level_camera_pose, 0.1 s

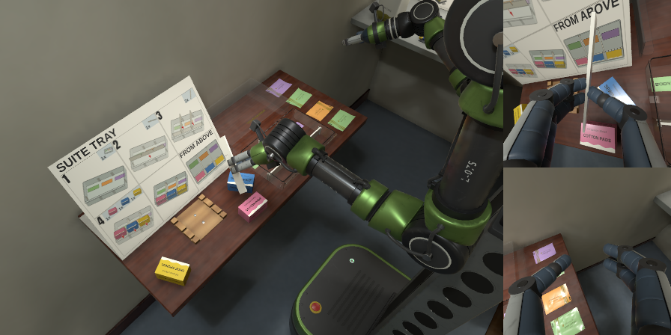R 344 674 1059, -36 64 68, 88 0 47, 44, tips 0 -31 145, 12 30 147, -12 30 147. L -26 771 609, -68 71 17, 64 46 62, 0, tips 0 8 144, 12 -7 145, -12 -6 146. Base. Camera 895, 2 79 62, 100 -2 0
R586668515464564568588500547044t500500500i500500500m500500500 L494693402432571517564546562000t500500500i500500500m500500500 B500500500

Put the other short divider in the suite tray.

R586668515464564568588500547043 L502694411434567533575560527000t500476486i500520489m500521488
